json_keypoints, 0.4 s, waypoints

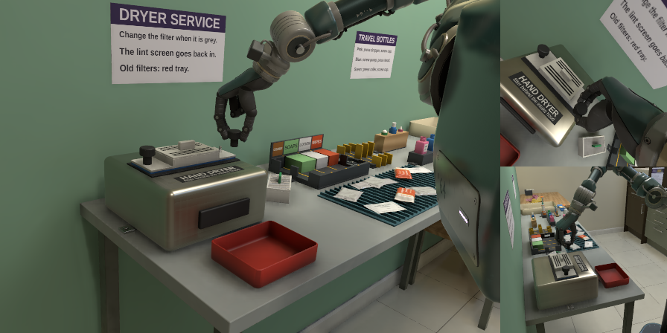R 406 -435 177, -2 0 -100, 95 -31 -1, 20, tips 15 25 124, 23 62 126, 6 60 125, -10 43 56, -22 42 50. Base. Camera 221 382 372, 17 -94 -30, -98 -20 8
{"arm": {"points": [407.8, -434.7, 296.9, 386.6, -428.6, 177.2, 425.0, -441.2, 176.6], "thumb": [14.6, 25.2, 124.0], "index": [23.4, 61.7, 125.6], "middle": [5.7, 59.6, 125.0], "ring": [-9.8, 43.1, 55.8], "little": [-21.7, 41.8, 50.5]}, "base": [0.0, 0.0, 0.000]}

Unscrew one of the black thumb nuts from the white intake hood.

{"arm": {"points": [381.4, -413.9, 277.8, 369.9, -407.7, 157.9, 391.7, -420.4, 157.8], "thumb": [16.7, 44.2, 119.1], "index": [21.4, 49.6, 120.6], "middle": [5.7, 53.6, 122.0], "ring": [-10.0, 43.3, 55.7], "little": [-21.3, 41.8, 50.4]}}
